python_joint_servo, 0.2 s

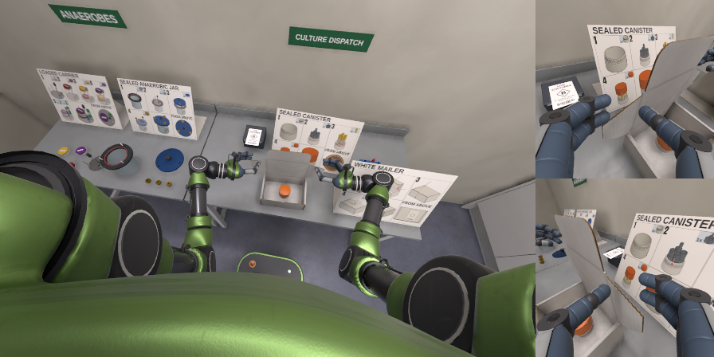R joints 18 7 78 75 -109 2, 560 -144 1048, 60 75 -29, 78 -62 0, 34, tips 0 -26 145, 12 26 146, -12 25 146. L joints 19 -6 98 73 -98 17, 531 157 1056, 74 -54 -41, -58 -82 3, 34, tips 0 26 146, 12 -25 146, -12 -25 147. Torso joints 803. Base. Camera 95 11 1789, 44 8 -89, 18 -98 0
right.servo_j([0.323, 0.125, 1.369, 1.302, -1.910, 0.027])
right.gripper.move(0.034)
right.move_thumb(0.000, -0.026, 0.145)
right.move_index(0.012, 0.026, 0.146)
right.move_middle(-0.012, 0.025, 0.146)
left.servo_j([0.337, -0.099, 1.711, 1.277, -1.708, 0.300])
left.gripper.move(0.034)
left.move_thumb(0.000, 0.026, 0.146)
left.move_index(0.012, -0.025, 0.146)
left.move_middle(-0.012, -0.025, 0.147)
torso.move(0.803)
base.move(0.000, 0.000, 0.000)

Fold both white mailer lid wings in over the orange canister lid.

right.servo_j([0.323, 0.123, 1.371, 1.302, -1.910, 0.028])
right.move_thumb(0.000, -0.026, 0.146)
right.move_index(0.012, 0.025, 0.147)
left.servo_j([0.359, 0.034, 1.496, 1.307, -1.868, 0.105])
left.move_thumb(0.000, 0.026, 0.145)
